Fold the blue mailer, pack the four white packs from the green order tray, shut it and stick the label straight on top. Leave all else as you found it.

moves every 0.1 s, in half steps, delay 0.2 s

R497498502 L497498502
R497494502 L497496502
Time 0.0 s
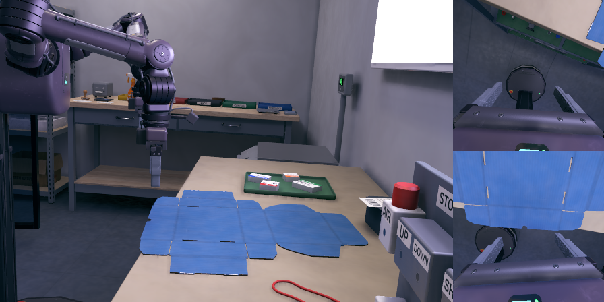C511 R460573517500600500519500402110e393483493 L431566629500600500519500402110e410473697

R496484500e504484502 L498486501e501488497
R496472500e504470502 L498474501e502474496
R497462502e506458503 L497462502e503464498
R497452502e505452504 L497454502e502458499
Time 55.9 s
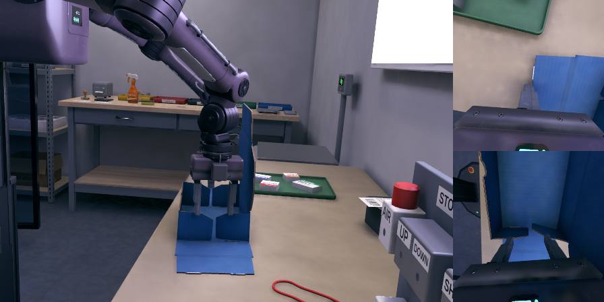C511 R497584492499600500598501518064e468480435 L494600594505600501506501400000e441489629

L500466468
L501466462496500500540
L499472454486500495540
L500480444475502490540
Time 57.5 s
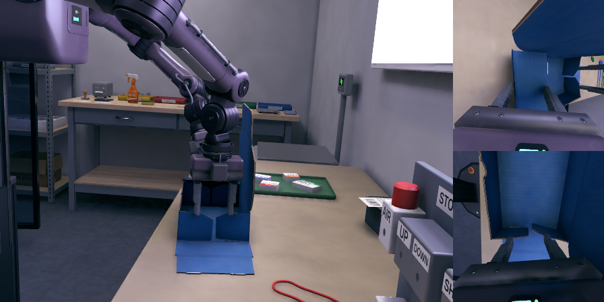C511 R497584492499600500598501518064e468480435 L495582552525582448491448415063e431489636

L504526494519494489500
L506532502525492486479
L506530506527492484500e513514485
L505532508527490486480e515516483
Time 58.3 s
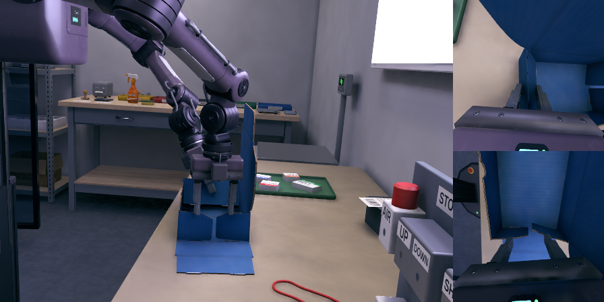C511 R497584493499600500598501518065e468480435 L496590552545587480496479402024e436495630

R498512494 L511526511523488494490
R498498494 L513526511516490495491
R498496496 L509524511510494499491
L501520508504498500491
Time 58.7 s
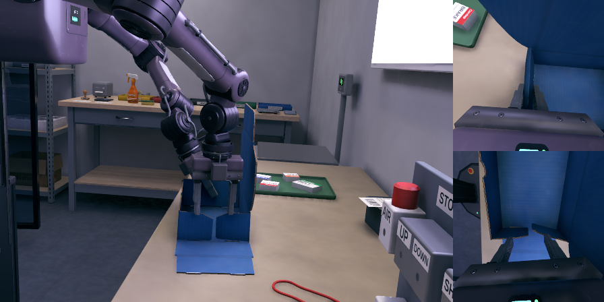C511 R497584492499600500598500518064e468480435 L497592552553585499504496400018e439500624

L496512506502500500493
L496510504502500500494
L496510504502500502495
L496510504502498502495
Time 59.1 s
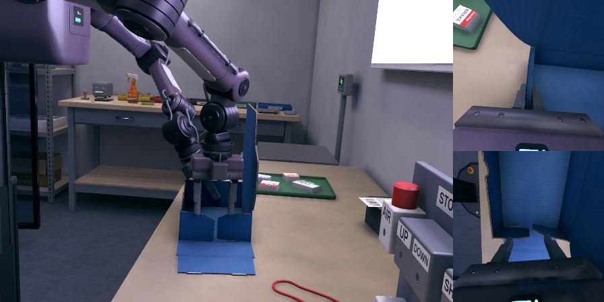C511 R497584492500600500598500517064e468479434 L499594553553584502505499400009e440501623

hold
hold
hold
hold
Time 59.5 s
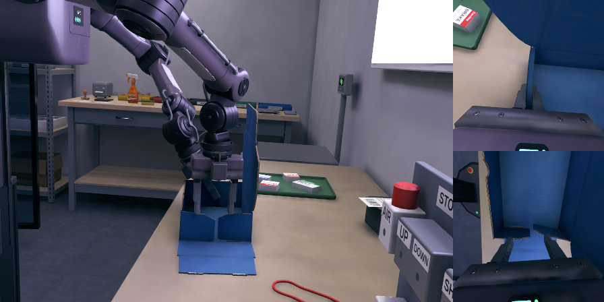C511 R497584492500600500598500517064e468479434 L499594553553585503505500400008e440501622

R494500500
hold
hold
hold
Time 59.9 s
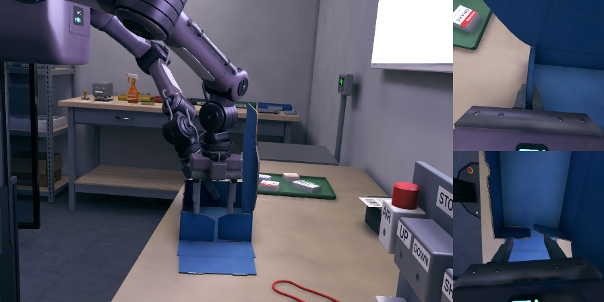C511 R497584492500600500598500517064e467479434 L499594553553585503506500400008e440501622

L494518502500500500505
L494526502
L494534504
L494540506
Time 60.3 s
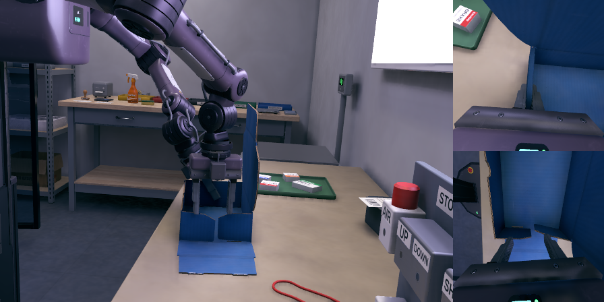C511 R496584492500600500598500517064e467479434 L499594553553584503506500400008e440501622

L496536506500500504505
L496530506
L496532506
L498534506
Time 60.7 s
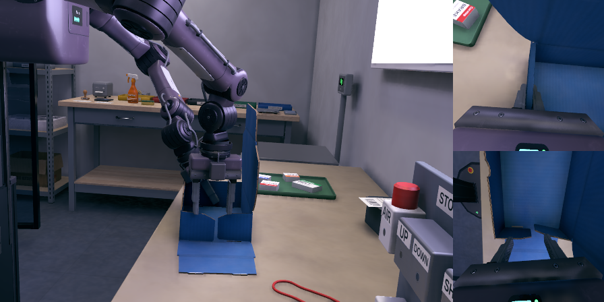C511 R496584492500600500598500517064e467479434 L498597553553585503506500400009e440502622

L498534506
L498534506
hold
hold
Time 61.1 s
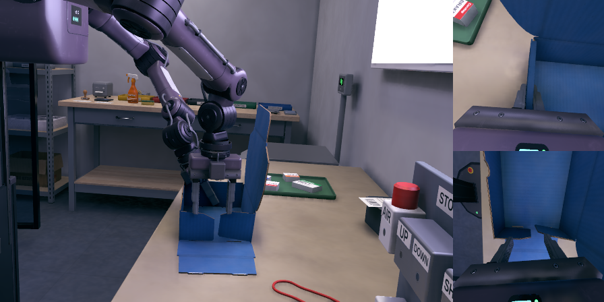C511 R496583492500600500598500517064e467479434 L498598553552586502506499400009e440503621

R500498500500510500500 L500526504500500496490
R500494498500520500500
R500492496500522500500 L500524502
R500492494500524500460
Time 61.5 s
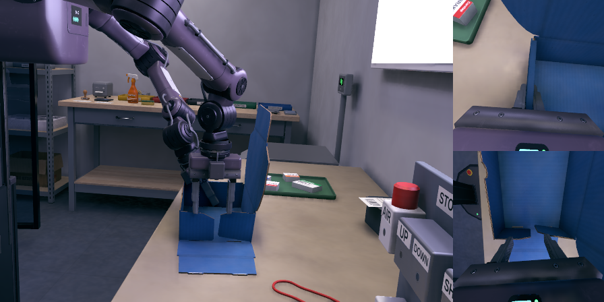C511 R496583492501600500599499512064e467480434 L498598553551586502506499400009e440503621

R501492486500528500460e497496490
R502492476500534500460e493494481
R502492470500536498500
R502492470500536498460
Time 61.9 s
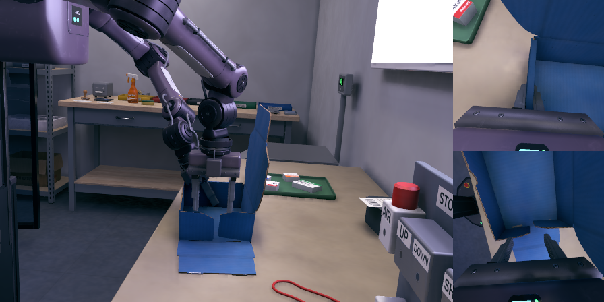C511 R497581489501600500600499492064e466479431 L498598553551586502505499400009e440503621

R502494470500536498460
R502498470502536500467
R505502466502536498500
R507504464502534498500
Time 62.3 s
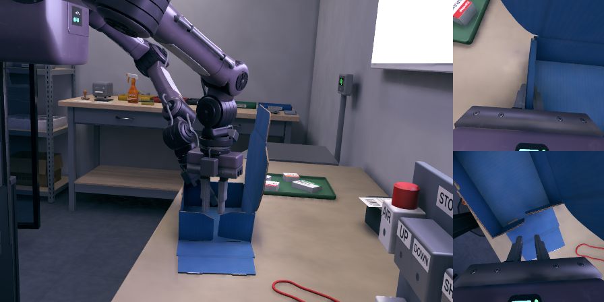C511 R497580483502600500593498464022e463479426 L498598553551586502505499400009e440503621

R505508464502534498500
R507510464502536498500
R507512464502536498500
R507512462502536496500
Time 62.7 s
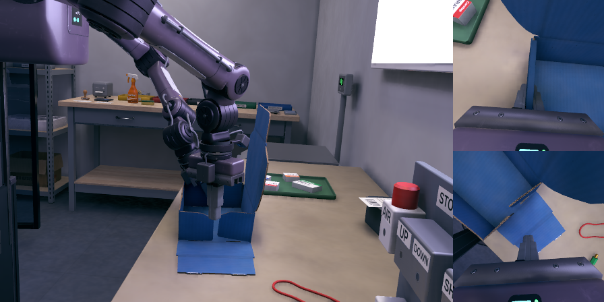C511 R498581475504600501580498440000e459480419 L498598553551586502505499400009e440503621

R507512462502536496500e483500481
R507510464502536498500 L500524504500498494500
R507510464502536498500
R507512464502536498500
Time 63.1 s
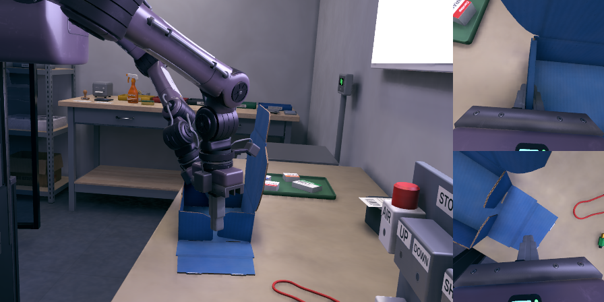C511 R500584466506600501560498420000e455481414 L498598553551586502505500400009e440503621

R505512462502536498500
R505512466502534496500
R506514468502536496500
R506516470502536498500
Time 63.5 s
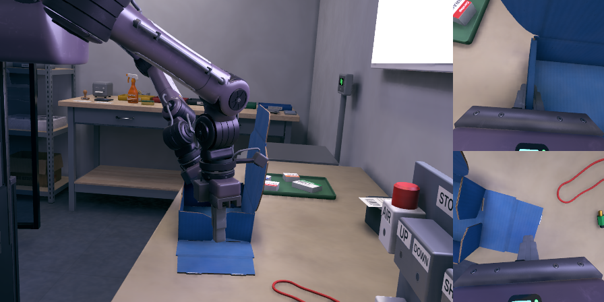C511 R501586458508600501535498406000e451482410 L498598553551586502505500400009e440503621

R506526472502532500500
R506536474502526502500
R501548480500516504500
R501554488500506506500e516520525
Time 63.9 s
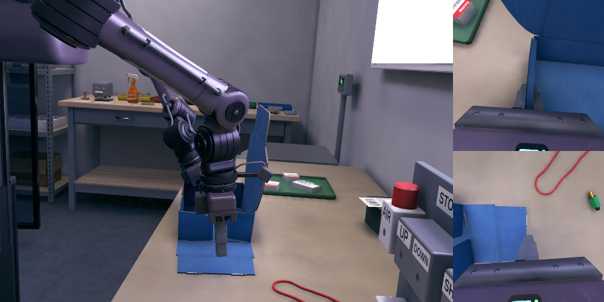C511 R502591451509600501510500400000e448485408 L498598553551586502505500400009e440503621

R500542494500500506500
R502522502
R497508510
R497506518
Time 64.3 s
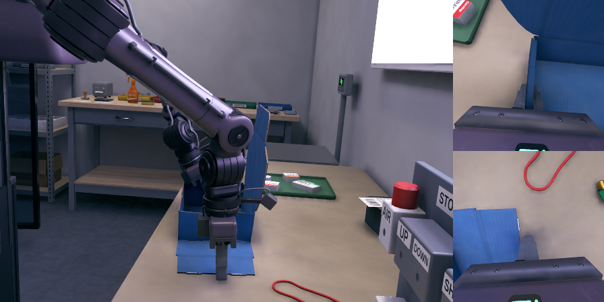C511 R503601449505600500505500400000e450489413 L498598553551586502505500400009e440503621

R496506528
R495504538
R498502528
R498496522
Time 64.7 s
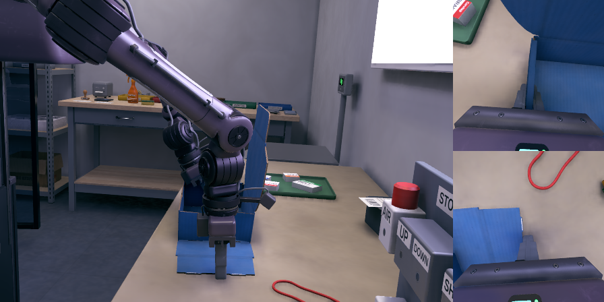C511 R502601451505600500505499400000e451489414 L498598553551586502505500400009e440503621

R498486522
R498472522
R498464526
R498460530
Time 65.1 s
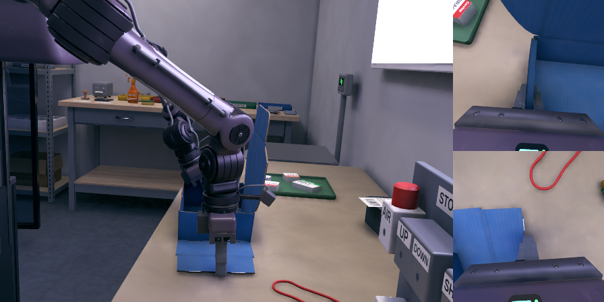C511 R502599451505600498504498400000e451489414 L498598553551586503505500400009e440503621

R497460534
R497466534
R499488508
R500514476
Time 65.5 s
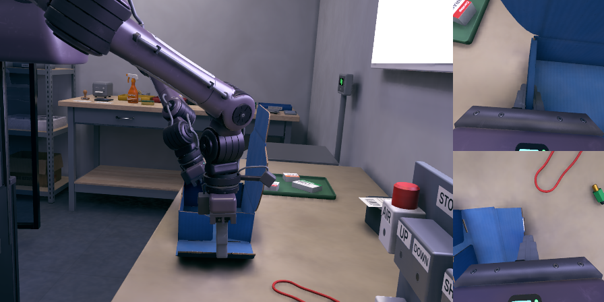C511 R502591455506600499504498400000e451486412 L498598553551586502505500400009e440503621

R500546468e496510500
R502564478
R500546500
R499518518
